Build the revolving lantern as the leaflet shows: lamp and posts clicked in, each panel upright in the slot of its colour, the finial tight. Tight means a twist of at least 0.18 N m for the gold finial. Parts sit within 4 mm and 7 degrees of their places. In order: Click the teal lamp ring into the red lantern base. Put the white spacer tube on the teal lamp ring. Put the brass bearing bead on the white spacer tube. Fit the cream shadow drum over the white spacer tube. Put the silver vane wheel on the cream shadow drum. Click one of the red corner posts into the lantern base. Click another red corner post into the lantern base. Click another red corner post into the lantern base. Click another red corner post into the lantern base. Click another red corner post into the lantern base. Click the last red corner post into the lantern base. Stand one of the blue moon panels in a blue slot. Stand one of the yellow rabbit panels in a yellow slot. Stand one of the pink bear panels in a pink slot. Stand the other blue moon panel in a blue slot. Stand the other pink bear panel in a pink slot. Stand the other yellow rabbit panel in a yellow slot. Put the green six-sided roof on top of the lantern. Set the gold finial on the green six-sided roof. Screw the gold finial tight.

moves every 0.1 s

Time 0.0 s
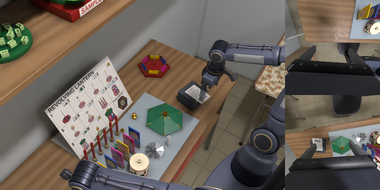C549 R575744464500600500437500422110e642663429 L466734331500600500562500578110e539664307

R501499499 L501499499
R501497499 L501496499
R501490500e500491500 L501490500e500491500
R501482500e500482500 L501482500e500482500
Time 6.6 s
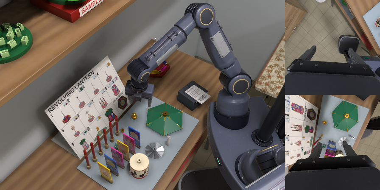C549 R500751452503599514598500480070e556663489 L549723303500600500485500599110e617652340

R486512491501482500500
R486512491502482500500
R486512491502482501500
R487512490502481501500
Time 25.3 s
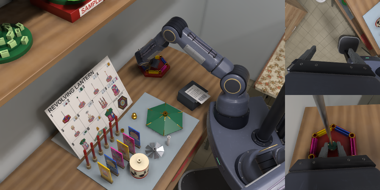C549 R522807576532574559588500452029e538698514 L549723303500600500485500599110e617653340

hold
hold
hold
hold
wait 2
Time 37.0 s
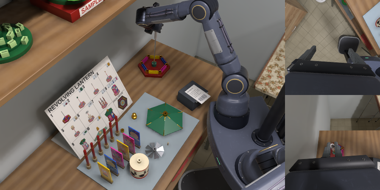C549 R522745576532574559588500452012e563665505 L549723303500600500485500599110e617652340

R501513500
R501529500
R501539500
R501543500
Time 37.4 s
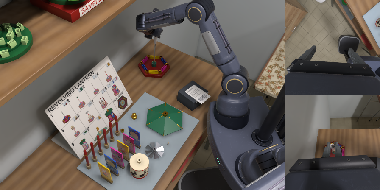C549 R522756576533574559587500452012e558669507 L549723303500600500485500599110e617652340

R501545500
R501544500
R501543500
R501543500
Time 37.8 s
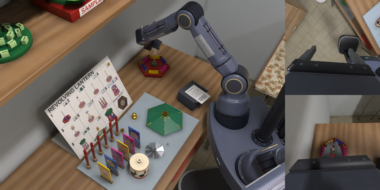C549 R522775576533574559587500452012e550678509 L549723303500600500485500599110e617652340

R501538500
R501530500
R501520500
R501513499500500500510
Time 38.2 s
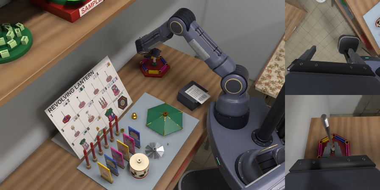C549 R522789576532574559588500452012e544686510 L549723303500600500485500599110e617652340

hold
R501501500
R501499500
hold
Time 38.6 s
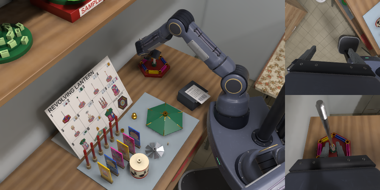C549 R522791576533574559588500452022e543687511 L549723303500600500485500599110e617652340

hold
R499485496
R497473491500498500500
R493477483499492501500
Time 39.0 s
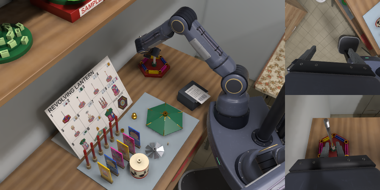C549 R521784574531574560589500454022e545683509 L549723303500600500485500599110e617652340

R489488475499486501500e510481489
R487495471499482500500
R487497470499481500511
R488498471498482500500
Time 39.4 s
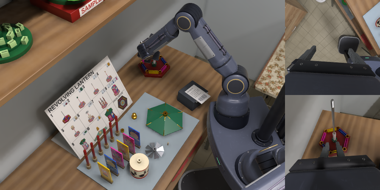C549 R515782561514575564598500479022e549675504 L549723303500600500485500599110e617652340

R488499470498482500500
R488500470499482501500
R487501469498482501500
R487501469498482500500
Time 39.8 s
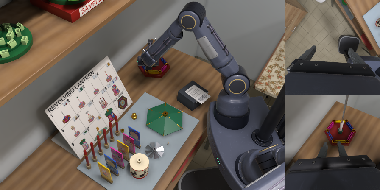C549 R510782548496577563600500506033e551671499 L549723303500600500485500599110e617652340

R487502469498482500500
R487503469498482500500
R488502469498482500500
R488502468499482499500
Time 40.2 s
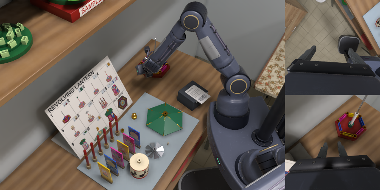C549 R504784534479579558594500533033e552668495 L549723303500600500485500599110e617652340

R488503468499482499500
R488503469498482499500
R488502469498482500500
R488502468498482500500
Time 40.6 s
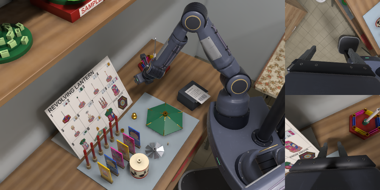C549 R498785520465580549581500558033e552667492 L549723303500600500485500599110e617652340

R489503468499482499500
R489503468499482499500
R488502467498482499500
R489502468499482499500
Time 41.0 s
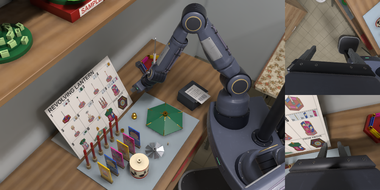C549 R493786505455582536563500578033e551667490 L549723303500600500485500599110e617652340

R489503468499482499500
R490503468499482499500
R489503467499481499500
R490504468499481498500
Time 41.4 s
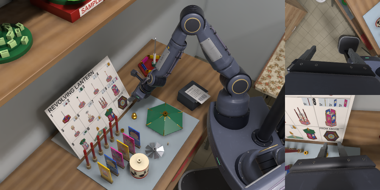C549 R488788491449583522539499592033e550668489 L549723303500600500485500599110e617652340

R490505469499482498500
R490506469499482499500
R491508470499482499500
R492509471499482499500
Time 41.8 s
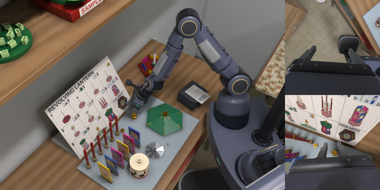C549 R483791478447585507512500599033e546671488 L549723303500600500485500599110e617652340

R492510472500482499500
R492512472500482499500
R492514472500482498500
R493515474500482498500
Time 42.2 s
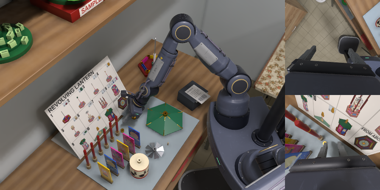C549 R480797465449586493485499599033e541676487 L549723303500600500485500599110e617652340

R494516475500482499500
R495516480500485499500
R496514485500488499500
R498507491499493500500
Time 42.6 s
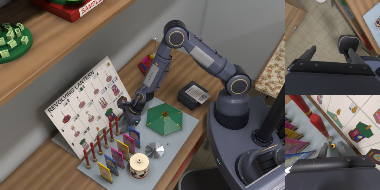C549 R477804457454587483464500593033e535683487 L549723303500600500485500599110e617652340

hold
R501499501500500500500
hold
hold
